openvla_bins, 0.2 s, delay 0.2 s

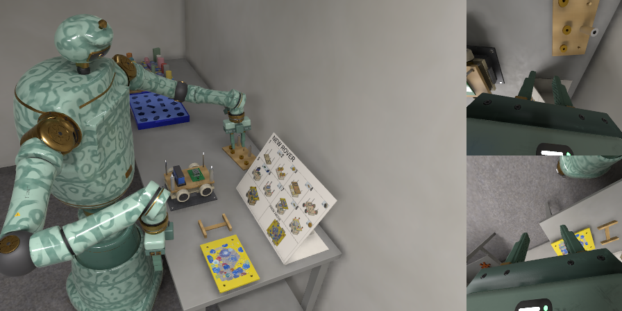R -203 272 934, -5 80 60, -13 -60 79, 62. L 21 -47 1511, 5 87 50, 96 -18 21, 34. Base. Camera 1008, 6 -80 -59

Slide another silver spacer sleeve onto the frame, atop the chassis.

128 128 128 128 128 128 144 145 120 159 120 96 105 79 128 128 128
